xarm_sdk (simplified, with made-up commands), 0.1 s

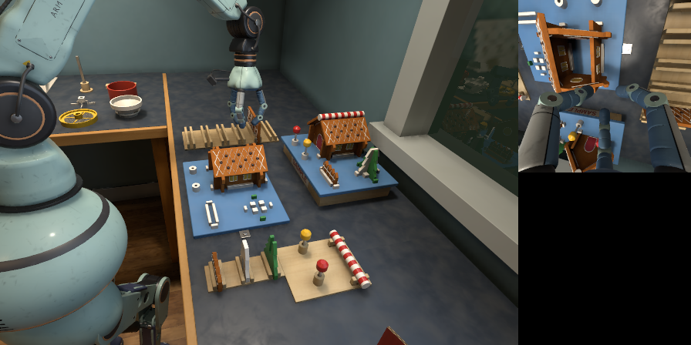R 295 -371 137, -22 -5 -98, 97 -13 -21, 38, tips 0 -27 146, 24 14 147, -24 14 146. Base. Camera -493 -479 532, 81 6 -58, 11 -99 5
arm.set_servo_cartesian([295.2, -371.1, 137.4, -168.0, 4.4, 83.6])
arm.set_gripper_position(229)
arm.move_thumb(0.0, -26.9, 146.3)
arm.move_index(23.8, 13.6, 146.7)
arm.move_middle(-23.6, 13.6, 146.3)
base.move(0.0, 0.0, 0.0)

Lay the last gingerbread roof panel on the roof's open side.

arm.set_servo_cartesian([337.9, -374.2, 130.2, -172.3, 4.6, 65.2])
arm.move_thumb(0.0, -26.7, 146.2)
arm.move_index(23.6, 13.5, 146.7)
arm.move_middle(-23.7, 13.6, 146.3)
base.move(0.1, 0.0, 0.0)
